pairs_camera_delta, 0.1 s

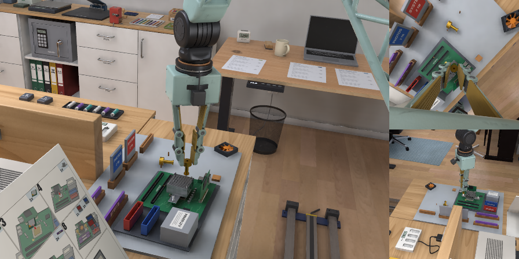R -19 68 1114, -7 89 45, 96 -7 28, 23. Base. Camera 682, 7 -89 -45

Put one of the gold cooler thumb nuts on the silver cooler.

position x=+0 y=+3 z=+1 rotation rx=+0.1 ry=+0.0 rz=+0.0 grip=-23 | base forward=+0 left=+0 turn_left=+0.0
